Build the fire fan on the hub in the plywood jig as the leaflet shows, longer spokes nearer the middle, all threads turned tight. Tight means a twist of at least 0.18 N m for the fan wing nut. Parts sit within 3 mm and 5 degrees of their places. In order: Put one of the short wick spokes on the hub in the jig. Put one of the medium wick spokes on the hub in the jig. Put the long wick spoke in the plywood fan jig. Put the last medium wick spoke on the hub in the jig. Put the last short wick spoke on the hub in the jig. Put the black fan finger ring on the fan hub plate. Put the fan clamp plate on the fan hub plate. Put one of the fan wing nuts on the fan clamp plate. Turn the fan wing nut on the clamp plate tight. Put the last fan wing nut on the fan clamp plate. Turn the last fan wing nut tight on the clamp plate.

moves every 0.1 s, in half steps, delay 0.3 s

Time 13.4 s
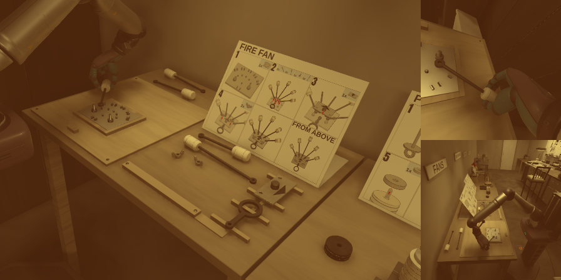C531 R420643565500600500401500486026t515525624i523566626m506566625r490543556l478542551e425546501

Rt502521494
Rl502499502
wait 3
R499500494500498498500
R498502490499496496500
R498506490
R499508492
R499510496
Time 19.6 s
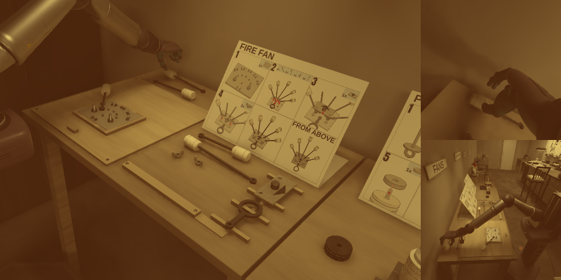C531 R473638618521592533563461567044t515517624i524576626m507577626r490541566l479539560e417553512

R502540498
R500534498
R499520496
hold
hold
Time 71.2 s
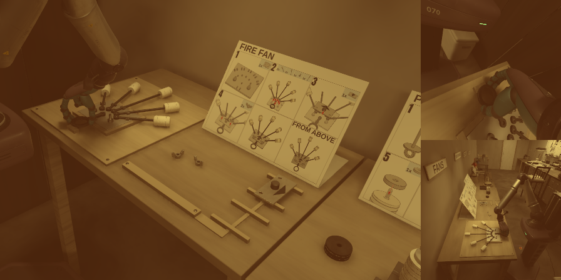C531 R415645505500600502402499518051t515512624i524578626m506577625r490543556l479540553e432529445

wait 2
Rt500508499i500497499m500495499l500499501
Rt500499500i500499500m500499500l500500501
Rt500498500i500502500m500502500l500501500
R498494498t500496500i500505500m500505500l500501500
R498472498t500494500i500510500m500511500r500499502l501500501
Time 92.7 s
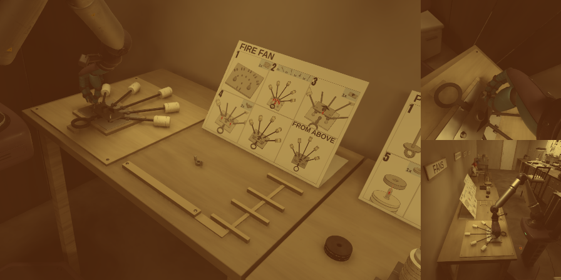C531 R419638527500600499418501557008t516535624i523558625m506558625r490543556l478541551e430527451

R500514498
R498512498
R498498498
R498492498
hold
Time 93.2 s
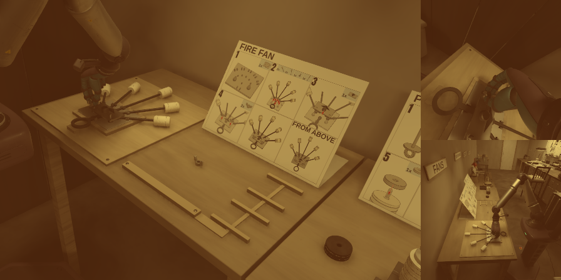C531 R419640527497600502427497568008t516535624i523558625m506557625r490543556l478541551e431528448

hold
hold
Rt500512496m500494497
R500498498
R500492498
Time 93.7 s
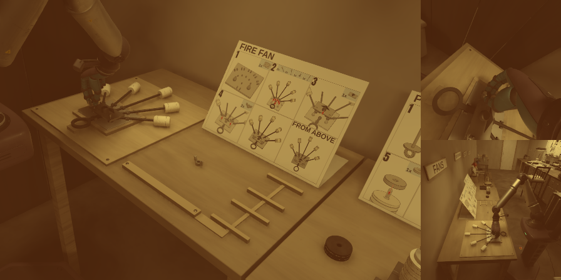C531 R419640527497600502427497568008t516534624i523558625m506557625r490543556l478541551e431528447

R502486498
R502486498502502500500
hold
hold
hold
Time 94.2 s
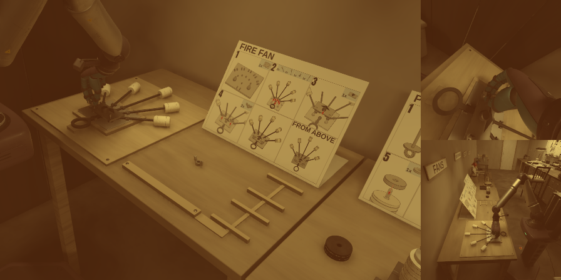C531 R419639527497600502427497568008t515534624i523558625m506557625r490543556l478541551e431528447

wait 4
R499500496
hold
hold
R500498498
hold
hold
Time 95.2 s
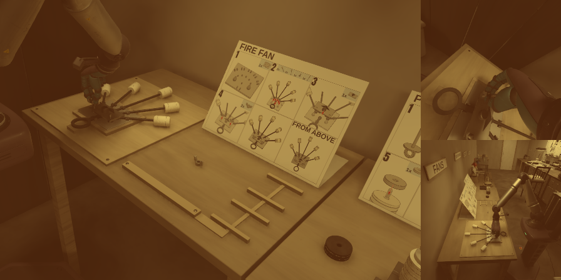C531 R420638526497600502428496569008t515534624i523558625m506557625r490543556l478541551e430527446

R498500498
R498502500500504502500
R498506500501506504500
R498510498
R498512498
R498512498
R498512498
R500510498
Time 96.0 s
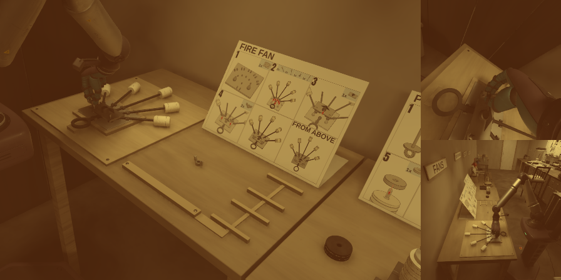C531 R420639527496600503429495571008t515534624i523558625m506557625r490543556l478541551e431528446

R500508498
hold
hold
hold
R500502498500524500500
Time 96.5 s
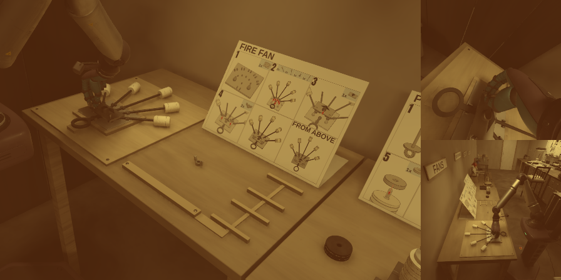C531 R420641527495600503430495571008t515534624i523558625m506558625r490543556l478541551e433530446

R500502498500548500500
R498500498500574500500
R498500498500588498500
R499500496500592498500
R499502496500586500500t502514496m499493497
R499502496500562500500
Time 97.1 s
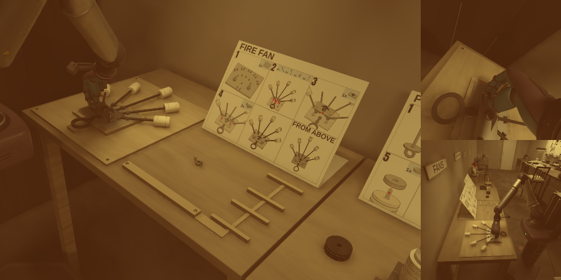C531 R419641527496600503444495582008t515534624i523557625m506558625r490543556l478541551e431528444

hold
hold
hold
Rt503512496
hold
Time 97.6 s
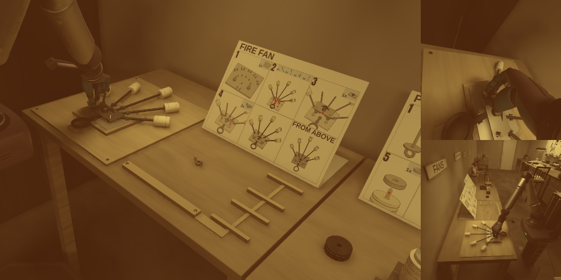C531 R419641527498600505490495599008t514535624i523557625m506558625r490543556l478541551e426524440

R500500498
hold
hold
hold
hold
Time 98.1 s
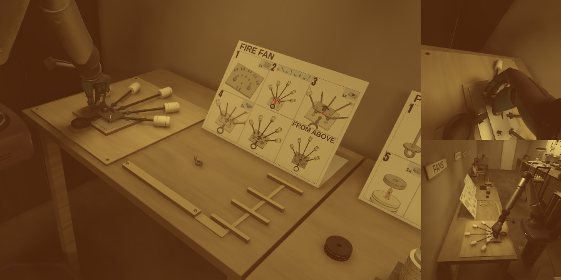C531 R419641527498600505492495600008t515535624i523557625m505558625r490543556l478541551e426524440

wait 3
Rt502511496m500494497
Rt501505499i500497499m500497499
R500500500t500499500i500501500m500501500
R500500502498500498500t500498500i500502500m500502500
R499498504496500499500t500496500i500504500m500504500
R499496506495500497500t500488500i500512500m500513500r500499502l500499501
R497494509495500497500t500485500i500514500m500514500r500497504l500499503
R497494509495500497500t500490500r500498506l501498506
R497496507494500499500t500496500i500505500m501504500r500499503l500500504
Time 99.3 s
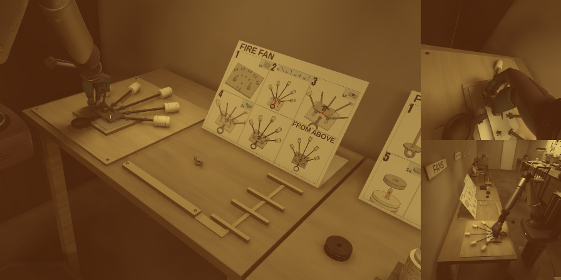C531 R420641527499600503492496600015t515531624i523561625m506561625r490543556l478541551e425524441

R499496504496500499500t500501500r500500502l500500502
Rr500500502l500500502
hold
Rr500500502
Rr500500502l500500502
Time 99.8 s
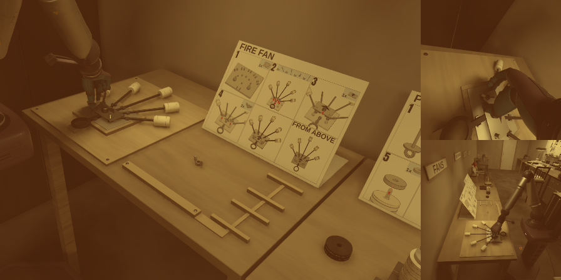C531 R419641528500600500492500600038t515520624i523573625m506573625r490540561l478540556e421520446

Rr500500502
R496498499r500500502
R488500500l501500501
R478500500r500500501
R469500507
R465500518
R471500533500498500500
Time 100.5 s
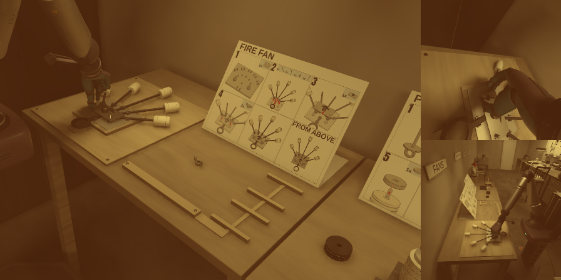C531 R419641529500600500492500600038t515521624i523573625m507573625r490540566l478540559e420520447

R485500545
R506500548
R526500544500498500500t501503500
R543500527500496500500t501504500
R552498507
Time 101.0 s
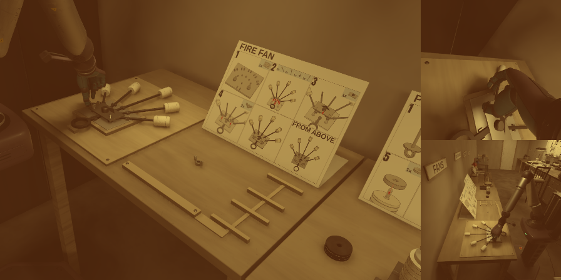C531 R414641534500600500491500600041t514518624i523573625m507573625r490540566l479540560e419520451

R550498483500496500500t498504500
R540498463502496500500
R522500450502494500500t495501500
R500500443t494498500
R475502450500494500500t496496500
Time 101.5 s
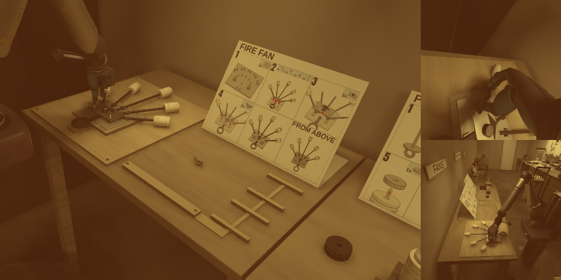C531 R421641537500600499489501599036t519523624i523573625m507573625r490540566l479540560e421521455

R455500463500494500500t498495501
R447500487500494500500t500494501
R447500509500494500500t502495501
R456500530500494500500
R471500544500492500500t505499500
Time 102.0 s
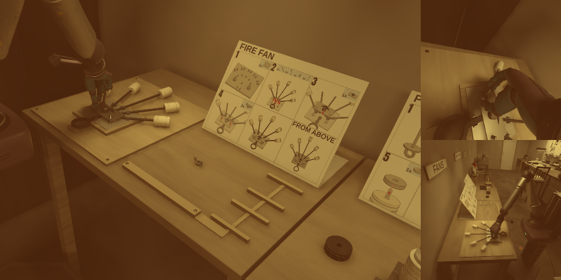C531 R420641529500600500486500599036t511522624i523573625m507573625r490540566l479540560e421521447

R496500549500492500500t505502500
R518500546500492500500t505504500
R538498532t503506499
R549498514500494500500t501507499
R551498489500492500500t497507499e511506492
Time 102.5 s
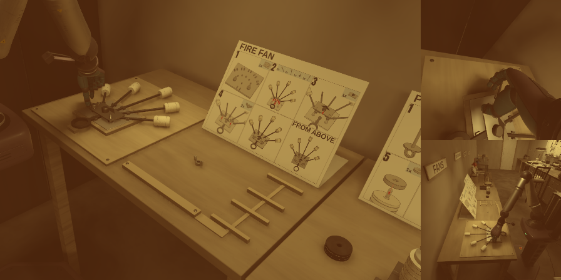C531 R414641535500600500481500598044t515515625i523573625m507573625r490540566l479540560e421521452

R546500470500492500500e508504476
R528500452502492498500t493502500e504500463
R509500444502492498500t492497500e500498455
R483500446500492500500t493494500
R460500458500492500500t497493501
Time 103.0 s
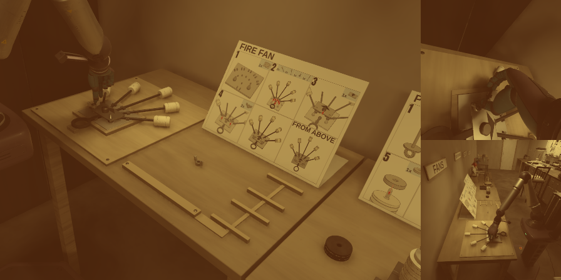C531 R421641536500600500476500597031t520527623i523573625m507573625r490540566l479540560e423522454

R448500481500492500500t499494501
R443500502500492500500t501495501
R453500524500492500500t503496501
R466500540500492500500t505499500
R490500548500492500500t506501500
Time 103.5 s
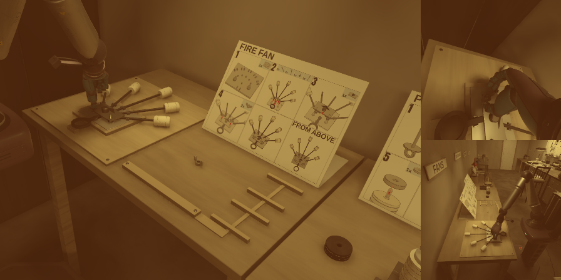C531 R417641528501600500471500596038t510520624i523573625m507573625r490540566l479540560e422521448

R510500549500492500500t505504500
R533500537500492500500t503506500
R546500520500492500500t501508500
R552500495502492500500t498508499
R548500473502492500500t496506499
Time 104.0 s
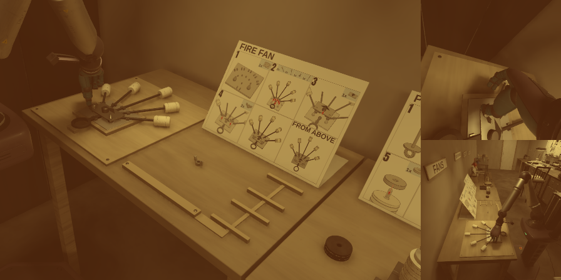C531 R413642536500600499466501594044t518514625i523573625m507573625r490540566l479540560e423522455

R533500456502492500500t494503499
R517500446t492498500
R490500445500492500500t493493501
R469500453t496492501
R452500472500492500500t499492501
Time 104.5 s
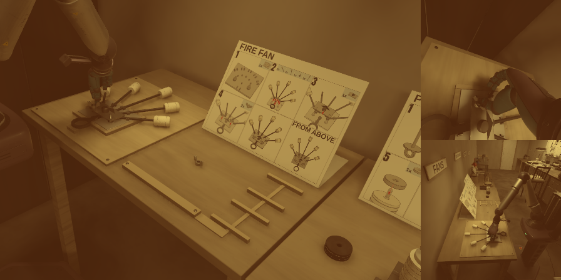C531 R421642534500600500462500592030t518529623i523573625m507573625r490540566l479540560e425524454

R444500495500494500500t501494501
R450500519500494500500t503496501
R462500537500494500500t505498500
R482500548t506501500
R505500550500496500500t505504500
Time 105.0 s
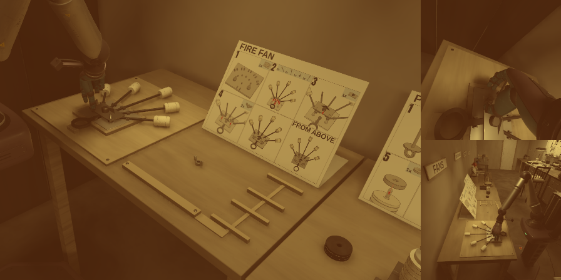C531 R415642528500600500458500591041t510518624i523573625m507573625r490540566l479540560e424522448

R527498540500496500500t503507500
R545498525t501508500e508510521
R553498503502496500500t497508499
R552500483t495506499
R540500463t493503499
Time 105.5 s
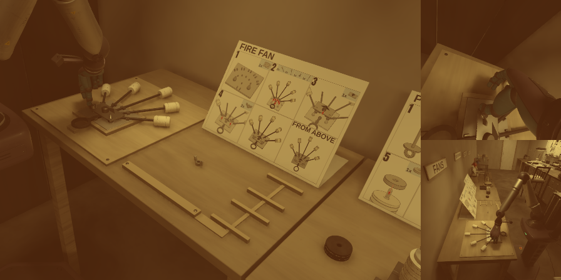C531 R414642536500600500455500589042t520516625i523573625m507573625r490540566l479540560e425523456

R524500449500498500500t492499500
R501500447t493495501
R480500455500498500500t496493501
R471500471t499493501
R469500485t501494501
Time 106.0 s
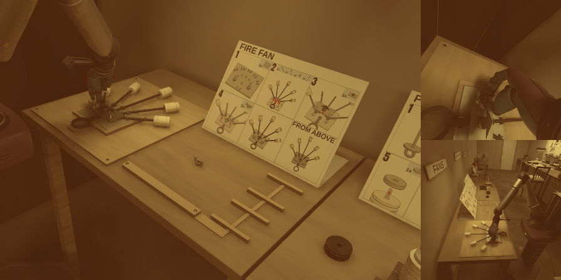C531 R421642533500600500453500588031t514527623i523573625m507573625r490540566l479540560e426524453

R477500496t503495500
Rt505497500
Rt506499500
Rt506501500
Rt505502500
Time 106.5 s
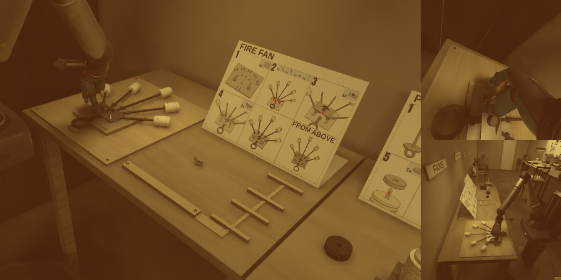C531 R417642528500600500453500588040t510518624i523573625m507573625r490540566l479540560e425523449

Rt505503500
Rt504504500
hold
Rt503504500
Rt503504500
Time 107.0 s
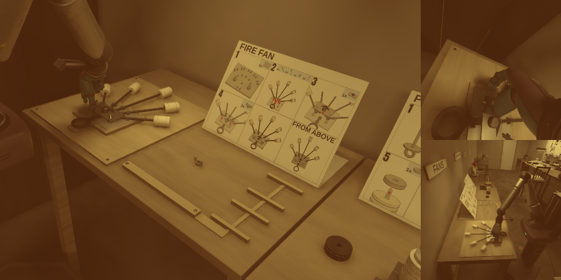C531 R416642528500600500453500588041t515517624i523573625m507573625r490540566l479540560e425523450

Rt503504500
Rt502504500
Rt502504500
hold
R499500496t500501500i500489501m500489501
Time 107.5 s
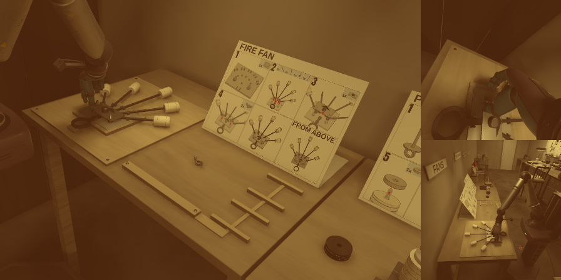C531 R416642528500600500453500588039t516519625i523573625m507573625r490540566l479540560e425523450

R503500493t499500500
R507500491i500488500m500488500
R510500490t500505499i500501499m500501499
R512500490t501518497i499496498m499496497r500500498l500500498
R512500490500502500500t502527493i499492497m499493496r500500497
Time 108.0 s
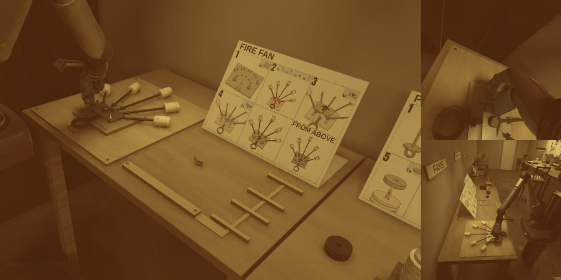C531 R416642528500600500453500588029t515520625i524564626m507564626r490540566l479540560e425523449

R509498492500508500500t499507500i500497500m500496500r500500501l500499500
R503498495500514500500t499493501i501499501r500500502
R502498498500526500500t499501500i500503501m500499500r500500501l500500501
R500500498500538498500t501514495i499496498m500494497r500500497l500501498
R500500500500552500500t503527490i498490495m499489494l501500497
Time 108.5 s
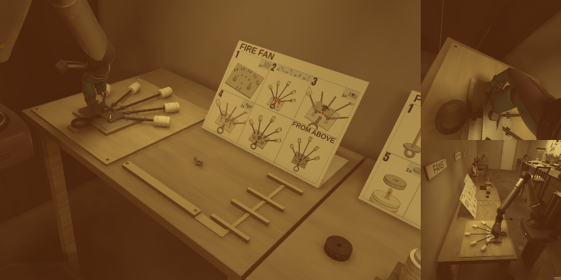C531 R418642526500600500454500589011t516533623i523558624m506560624r490540565l479539558e425523448

R498498500500564500500t502519493i499493497m499491495r500500497l501501497
R498498502500572500500t501513496i500497500m499491497r500500497l501501498
R498498502500576500500t501515495i500497500m500490496l501501498
R500498502500578498500t501518493i499496499m500489495r500500497l500500498
R500498500500580498500t501519493m500489495r500500497l500500498e497498509
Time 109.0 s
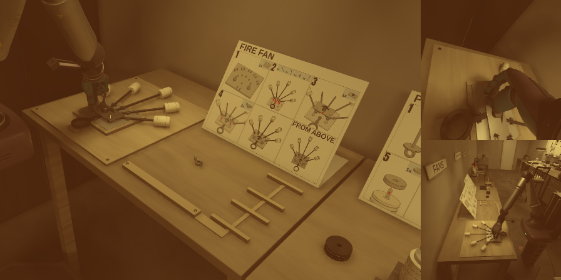C531 R418642526500600500482500598007t516536622i522555622m505560624r490540563l479540556e423522446

R500498500500580498500i499496499m500488495l500500498
R502500500500580500500t502517494i500497499r500501497l500501498
R502500502500578500500t503516495i500498500m499489496l500501498
R502500502500578500500t503514496i500499500m499490496
R502500500500578498500t503513496i500501500m498491496r499501499l500501499
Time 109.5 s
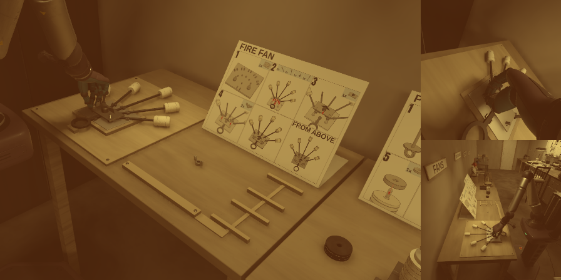C531 R418642527500600500533500594007t514535623i522553623m507560625r490540559l479540553e421520447

R502500500500580498500t504511497m499492497e499508565
R504500499500580498500t505510497i500503501r500502499
R504500499500580500500t506509498m499492497
R504500497498580500500t507509498i500500501
R504502497498580500500t508510498i500499500
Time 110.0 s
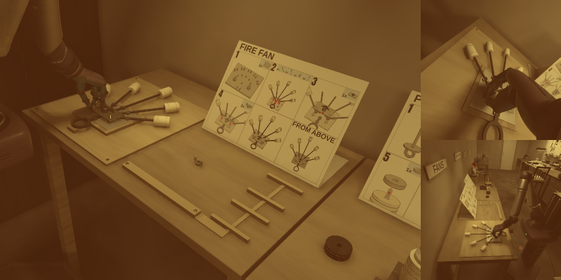C531 R419642528500600500575500566009t512534623i523554623m507561626r490542556l478542551e420520456

R503502495498572500500t510510498
R501502496498558500500e510520549
R499498496500500500500t507510498m499492498
hold
hold
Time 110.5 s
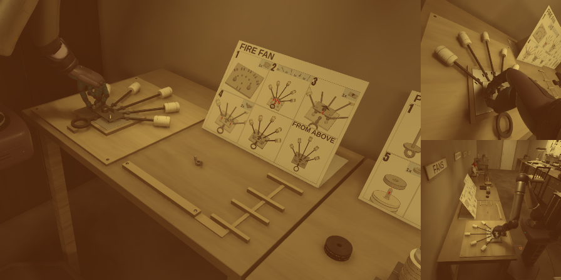C531 R419642528500600500598500521011t509532624i523554624m507562626r490543556l478542551e421523468

Rt507510498
R502500498
Ri500499500
R501500496500486500500t503504499m499496499
R499500496500462500500t500499500i500501500m500501500
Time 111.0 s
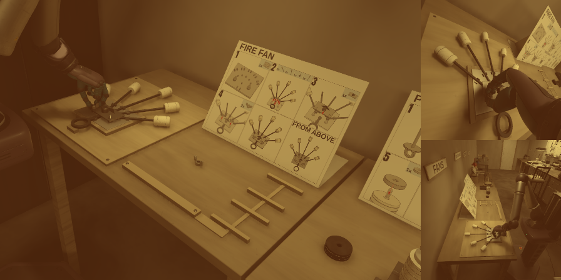C531 R419642528500600500597500525010t509533624i523554624m508562627r490543556l478542551e421523468

R499500494500444500500t500498500i500503500m500503500
R499502492500434500500t500496500i500506500m500505500
R499486494500444500500t502489500i500514501m500513499r500499502l500499502
R499462494t504481500i500518501m499518499r500499504
R514436487t504485500i501519501r500497505l501498506
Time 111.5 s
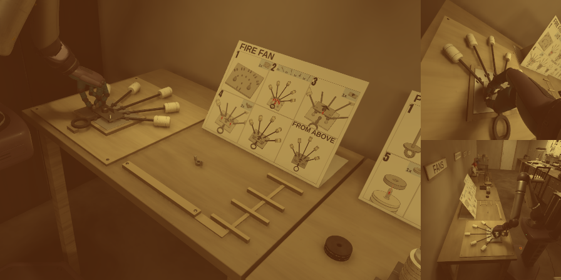C531 R419642528500600500591500542014t509531624i523555624m508563627r490543556l478542551e421522465

R538420471t503491500i501513500m499507499r500499506l500499503
R571430451500502500500t502498500i501507500l501497504e376448416
R600452434500506502500r500500504l500499503e405468429
R620478420500508502500l501499503e446486446
R633490414502508500500e478496455
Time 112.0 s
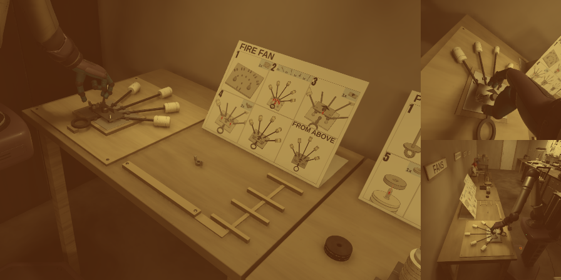C531 R422633525500600500581500559051t514513624i523578625m507581625r490540562l478540556e409514453

R637496411502508500500r500500501
R637498409500510500500
R636500407500510500500
R636500407500510498500
R638500407500510498500e553532432
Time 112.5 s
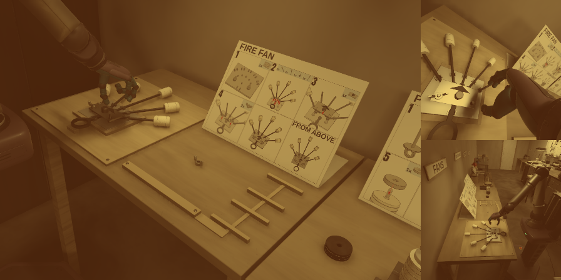C531 R445629510499600500584500555052t514513624i524580625m507580625r491540565l479539559e397510442

R636498407500510498500e563542416
R636498407500510498500e566554403
R636498407500508498500e564562400
R636500407500508500500e562570402
R635498410500508500500e559576407
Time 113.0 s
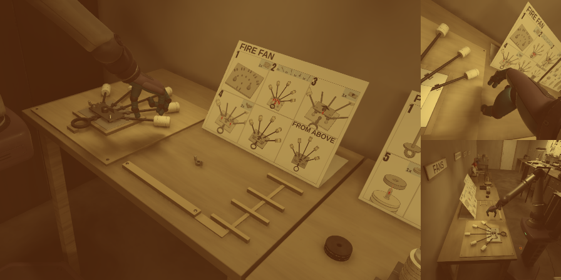C531 R471629493499600500587500549052t514513624i524580625m507580625r491540566l479539559e406515430

R627506415500508500500
R616518421500508498500
R589538440500506498500
R558558460
R529568479
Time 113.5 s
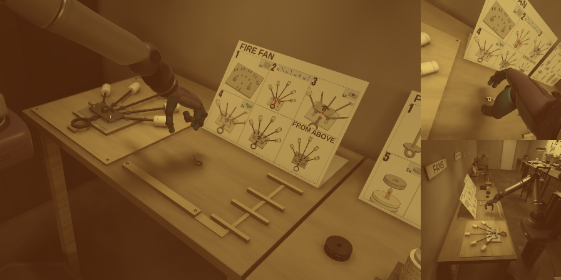C531 R497630476499600500590501544052t514513624i524580625m507580625r491540566l479539559e418528411

R511564492
R504548497
hold
hold
hold
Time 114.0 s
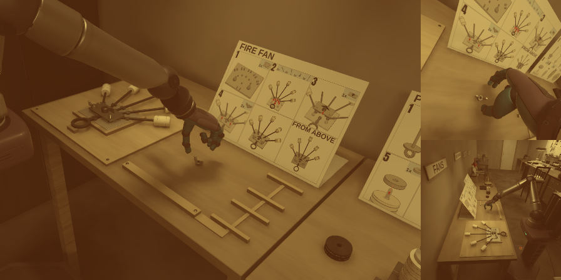C531 R506640469500600500590500543052t514513624i524580625m507580625r491540566l479539559e427538407

R496500499500502500500
hold
hold
R498498500
hold
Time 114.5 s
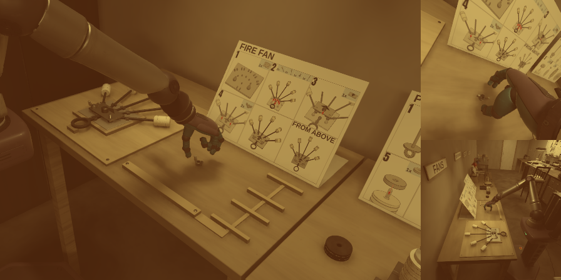C531 R507643469500600500591500542052t514513624i524580625m507580625r491540566l479539559e428539408

hold
hold
R498498502
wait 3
R496520499t501507500i500493500m500493500
R496540499t501512500i500488500m500488500
R496550499t500512500i500488500m500488500e522502531
R496542501t500510500i500489500m500488500e519502529
